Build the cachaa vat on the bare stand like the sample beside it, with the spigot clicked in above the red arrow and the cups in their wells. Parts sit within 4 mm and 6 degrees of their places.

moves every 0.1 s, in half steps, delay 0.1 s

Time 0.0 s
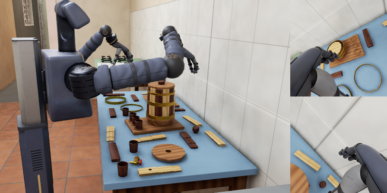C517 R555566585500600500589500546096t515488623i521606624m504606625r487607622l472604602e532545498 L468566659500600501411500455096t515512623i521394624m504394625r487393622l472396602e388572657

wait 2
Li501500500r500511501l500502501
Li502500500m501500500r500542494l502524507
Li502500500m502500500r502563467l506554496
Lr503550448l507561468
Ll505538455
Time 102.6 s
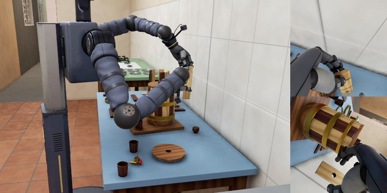C517 R553585563563539567423519561054t515512624i524581625m507581626r490540566l479539559e490586467 L561561582525580446435473429005t515463624i524443625m506442625r490458556l478458551e484506653

R473486484 L537482584509516509500
R481488489 L531488606511520513500
R488492495 L517492619511522513500
R492496498 L497500622507524510500e466512560
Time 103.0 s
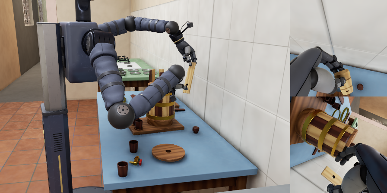C517 R547582559563539567423519561054t515512624i524581625m507581626r490540566l479539559e486584463 L568558605510586450428471437005t515463624i524443625m506442625r490458556l478458551e479508662

L477510622504524508500e452514571
L461518619504522504500e445520576
L449522613502522502500e435526578
L438526608500520500500e425528579
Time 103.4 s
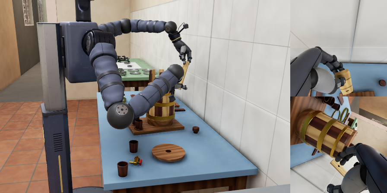C517 R547582559563540567423519561054t515512624i524581625m507581626r490540566l479539559e485584462 L561561627499587451420470447005t515463624i524443625m506442625r490458556l478458551e471510673

L432530604500520498500e414528575
L428532603500518496500
L426532601502516494500
L424532599502516492500i498512496m499510495r500499500
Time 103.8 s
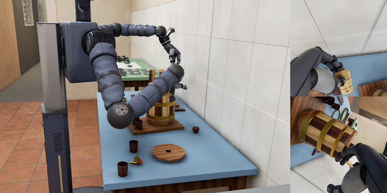C517 R547582560563540567423519561054t515512624i524581625m507581626r490540566l479539559e485584462 L546567650495587452413472459005t515463624i524443625m506442625r490458556l478458551e454517689

L422532597501514490500e399528544
L422530599501512488500e394528537
L422528599501512488500e399524526
L424530601501512488500
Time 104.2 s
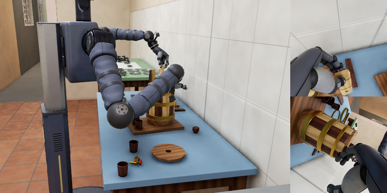C517 R547582560563540567423519561054t515512624i524581625m507581626r490540566l479539559e485584463 L530574671497588453408480467005t515463624i525443625m505442625r490457556l478458551e432523699

L426528603503510486500
L430522604507510484500
L436520604509508483500
L452516595507506486500
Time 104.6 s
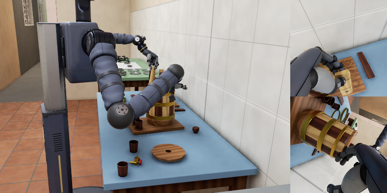C517 R547582560563540567423519561054t515512624i524581625m507581626r490540566l479539559e485584462 L514580693504590456404491474005t515463624i525443626m505442625r490457556l478458551e411529702

L471512582505504488500
L492510561506502492500
L504508540504502496500
L511504521e516498501
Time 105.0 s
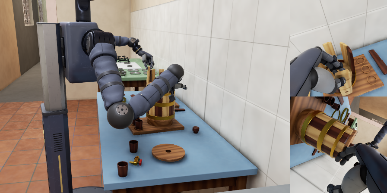C517 R547582560563540567423519561054t515512624i524581625m507581626r490540566l479539559e485584462 L509582709510591460403500476005t515463624i525443626m505442625r490457556l478458551e405531701

L511502509e514492501
L506500504e506496500
hold
hold
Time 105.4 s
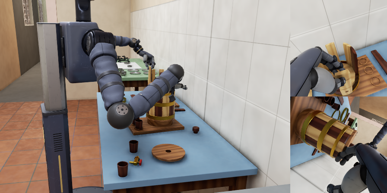C517 R547582559563540567423519561054t515512624i524581625m507581626r490540566l479539559e485584462 L511583711510591460403500477005t515463624i525443626m505442625r490457556l478458551e407531702

hold
L500502504498498498500i497512495m500510495
L500506508496496496500
L502508508494496498500
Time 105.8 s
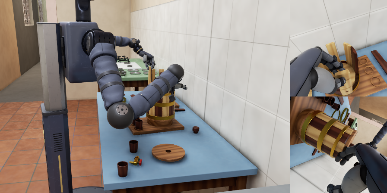C517 R547582559563540567423519561054t515512624i524581625m507581626r490540566l479539559e485584462 L511583712511591459403501476005t515463624i524443625m506442625r490457556l478458551e407531702

L504510508
L508508506
L510506501
L508504502
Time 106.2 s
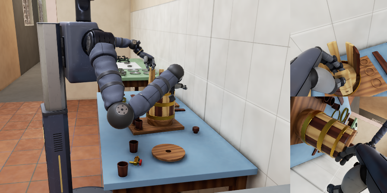C517 R547582560563540567423519561054t515512624i524581625m507581626r490540566l479539559e485584462 L512585713512590457403501475005t515463624i524443625m506442625r490457556l478458551e409532702

L504506500
L500512500
L498518500500500498500
L496520500
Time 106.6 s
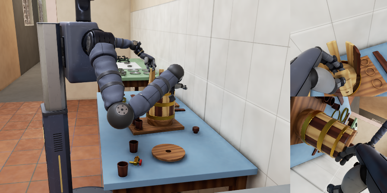C517 R547582560563540567423519561054t515512624i524581625m507581626r490540566l479539559e485584462 L513587713512590457403501475005t515463624i524443625m506442625r490457556l478458551e410533702

L496518500
L498514498
L498510498
hold
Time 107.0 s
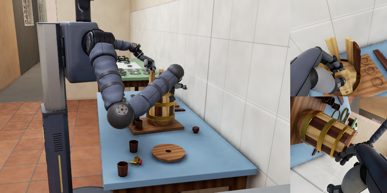C517 R547582560563540567423519561054t515512624i524581625m507581626r490540566l479539559e485584462 L513591713513589457403502474005t515463624i524443625m506442625r490457556l478458551e410534701

hold
L500504500
hold
L500500500500500500500
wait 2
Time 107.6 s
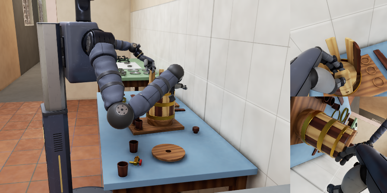C517 R547582559563539567423519561054t515512624i524581625m507581626r490540566l479539559e485584462 L512591713513590458403502475005t515463624i524443625m506442625r490457556l478458551e410534701

hold
Lt503482494i497511496m500508496
Lt501493498i499505499m500503499
Lt500501500i500499500m500499500
Lt500502500i501498500m500498500
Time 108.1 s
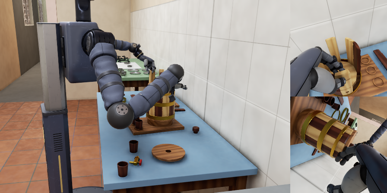C517 R547582559563540567423519561054t515512624i524581625m507581626r490540566l479539559e485584462 L512591713513590458403502474007t515464625i524443626m506442625r490457556l478458551e409534701

Lt500502500i500497500m500497500
Lt500503500i500496500m500496500
Lt500508500i500491500m500492500r500500503l500502503
Lm500494500r500501505l500501503
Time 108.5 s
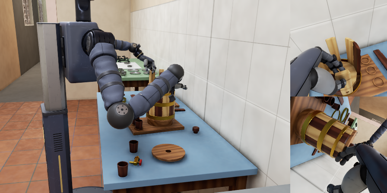C517 R547582559563539567423519561054t515512624i524581625m507581626r490540566l479539559e485584462 L512591713513590458403502474014t515467625i524439626m506438625r490457556l478458551e409534701

Li500495500r500502509l501502506
Lr500502508l501500504
Lr500500507l500500503
Lr500500506l500500502
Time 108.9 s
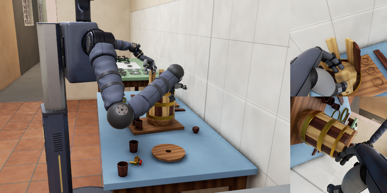C517 R547582559563539567423519561054t515512624i524581625m507581626r490540566l479539559e485584462 L512590713513590458403502474026t514474625i524432626m506433625r490460565l478460557e409534701

hold
L500504500
L500504500498500502500r500500502l500500501
L500500500r500499501
L500492498r500499500
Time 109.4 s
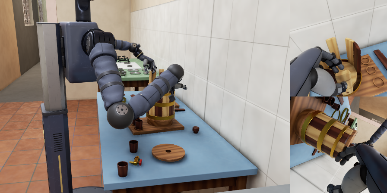C517 R547582559563539567423519561054t515512624i524581625m507581626r490540566l479539559e485584462 L512590713513590458403502474026t514474625i524432626m506433625r490460570l478460558e409534701

L498476496r500499499l501501501
L495458490r500501497
L485446477r500501497
L476438461r500500498
